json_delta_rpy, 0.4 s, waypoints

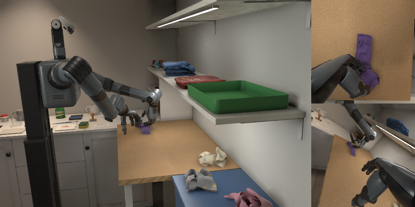R 401 -116 990, 9 14 -99, 58 80 17, 80, tips 17 -2 124, 28 95 124, 6 95 125, -17 95 121. L 532 358 898, -50 68 -53, -31 43 85, 40, tips 17 -19 123, 26 -75 125, 6 -75 124, -15 -75 121. Base. Camera 336 -1633 1463, 14 97 -22, 99 -15 -4

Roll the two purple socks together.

{"right": {"position": {"x": 0.0, "y": -0.1, "z": 0.0}, "rotation": {"roll": 0.1, "pitch": -0.1, "yaw": 0.0}, "grip": 0.83, "thumb": {"thumb_x": 0.1, "thumb_y": 0.1, "thumb_z": 0.0}, "index": {"index_x": 0.4, "index_y": -0.7, "index_z": 0.7}, "middle": {"middle_x": 0.0, "middle_y": 0.0, "middle_z": -0.3}, "ring": {"ring_x": 0.0, "ring_y": 0.2, "ring_z": 0.0}}, "left": {"position": {"x": 6.5, "y": -8.7, "z": 26.6}, "rotation": {"roll": -7.1, "pitch": -5.4, "yaw": 0.7}, "grip": 0.62, "thumb": {"thumb_x": 0.0, "thumb_y": 10.2, "thumb_z": 0.0}, "index": {"index_x": 0.7, "index_y": -9.9, "index_z": -0.1}, "middle": {"middle_x": 0.0, "middle_y": -9.9, "middle_z": 0.0}, "ring": {"ring_x": -1.0, "ring_y": -10.0, "ring_z": 0.0}}}
